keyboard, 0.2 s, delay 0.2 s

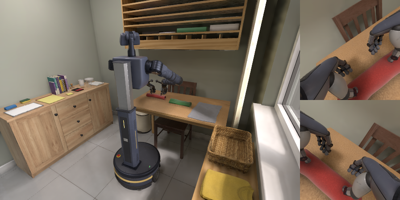R 133 696 1864, -24 97 1, 34 7 94, 42, tips 15 18 124, 21 75 126, 4 74 126, -13 75 122, -27 77 109. L 20 696 1928, 13 97 -20, -64 -8 -77, 45, tips 15 -14 124, 21 -75 126, 4 -75 126, -12 -74 122, -28 -77 109. Base. Camera 788, -1 39 92, 100 3 0

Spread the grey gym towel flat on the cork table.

R> a3 r4 s4 x1 L> a2 r5 s5 i1 x5 thumb 0 -2 0
